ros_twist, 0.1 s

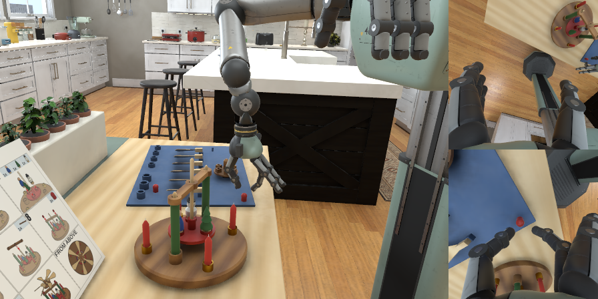R 363 -187 61, -5 5 -100, -78 63 7, 29, tips 0 -24 144, 23 99 132, 0 22 146, -23 101 131. L 418 300 479, 0 0 -100, 0 -100 0, 126, tips 0 76 145, 23 -74 147, 0 -74 147, -23 -74 147. Base. Camera 683 680 493, -26 -90 -34, -96 27 3

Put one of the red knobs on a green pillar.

right_twist: {linear: {x: 0.005, y: -0.009, z: -0.036}, angular: {x: 0.00, y: 0.00, z: 0.00}}
right_gripper: {position: 0.030}
right_thumb: {thumb_x: 0.000, thumb_y: 0.000, thumb_z: 0.000}
right_index: {index_x: 0.000, index_y: 0.000, index_z: 0.000}
right_middle: {middle_x: 0.000, middle_y: 0.000, middle_z: 0.000}
right_ring: {ring_x: 0.000, ring_y: 0.000, ring_z: 0.000}
left_twist: {linear: {x: 0.000, y: 0.000, z: 0.000}, angular: {x: 0.00, y: 0.00, z: 0.00}}
left_gripper: {position: 0.126}
left_thumb: {thumb_x: 0.000, thumb_y: 0.000, thumb_z: 0.000}
left_index: {index_x: 0.000, index_y: 0.000, index_z: 0.000}
left_middle: {middle_x: 0.000, middle_y: 0.000, middle_z: 0.000}
left_ring: {ring_x: 0.000, ring_y: 0.000, ring_z: 0.000}
cmd_vel: {linear: {x: 0.000, y: 0.000}, angular: {z: 0.00}}
